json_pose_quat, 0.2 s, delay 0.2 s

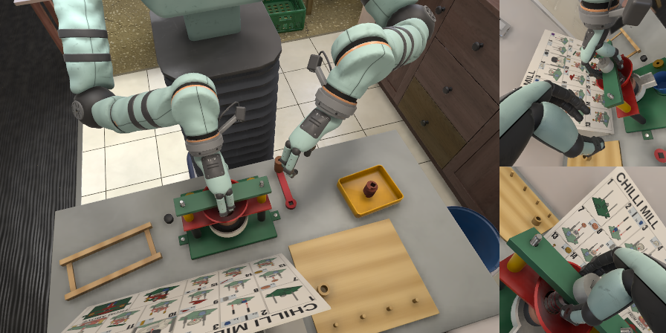R 469 -78 172, 0 -1 -100, 100 1 0, 36, tips 13 14 104, 18 62 105, 4 63 105. L 471 70 250, 0 0 -100, -51 86 0, 34, tips 13 -16 105, 18 -63 105, 3 -62 105. Base. Camera 754 -84 734, -51 11 -85, 25 97 -3
{"right": {"position": [0.469, -0.078, 0.172], "rotation": [0.002, 0.705, 0.709, -0.005], "gripper": 0.036, "thumb": [0.013, 0.014, 0.104], "index": [0.018, 0.062, 0.105], "middle": [0.004, 0.063, 0.105]}, "left": {"position": [0.471, 0.070, 0.250], "rotation": [0.002, -0.265, 0.964, 0.001], "gripper": 0.034, "thumb": [0.013, -0.016, 0.105], "index": [0.018, -0.063, 0.105], "middle": [0.003, -0.062, 0.105]}, "base": [0.000, 0.000, 0.000]}

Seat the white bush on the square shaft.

{"right": {"position": [0.469, -0.078, 0.188], "gripper": 0.045, "thumb": [0.013, 0.010, 0.104], "index": [0.018, 0.068, 0.105], "middle": [0.004, 0.068, 0.105]}}
